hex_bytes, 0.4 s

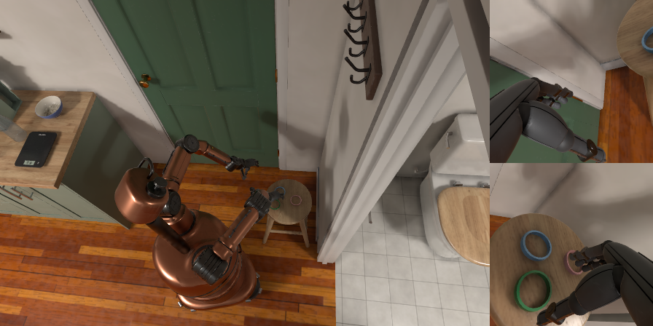R -14 1777 703, 1 100 0, 88 -1 48, 80, tips 12 -7 104, 18 86 105, 3 86 105, -10 86 102. L -141 1758 892, 1 100 -1, -79 0 -62, 80, tips 13 7 104, 18 -86 105, 3 -86 105, -11 -86 102. Camera 2317, -9 88 47, 99 10 0

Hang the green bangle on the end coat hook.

85A84498D7F47F08210138008008008008008008008008008008008007FC7E685680080080001A800800800800800800800800800800800800
